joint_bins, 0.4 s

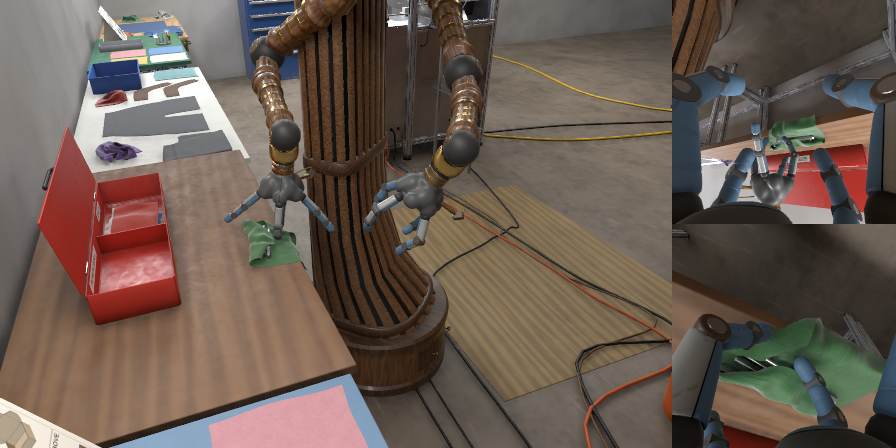R joints 13 -62 43 128 30 -79 17, -81 -510 868, -12 -7 -99, 47 -88 0, 44, tips 0 -32 179, 146 0 157, 0 32 178, -146 0 158. L joints -50 47 -39 46 63 -88 -138, 241 -474 932, -56 -12 -82, 71 -57 -40, 119, tips 0 70 179, 70 0 179, 0 -69 179, -69 0 179. Torso joints 531. Base. Camera 654 -1505 1599, -42 75 -51, 88 47 -3

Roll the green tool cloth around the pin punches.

127 130 129 126 128 128 128 19 128 140 123 123 128 133 128 112 121 133 128 132 128 128 128 127 128 128 128 156 128 128 128 128 128 128 128 128 128 128 128 128 128 128 128 128
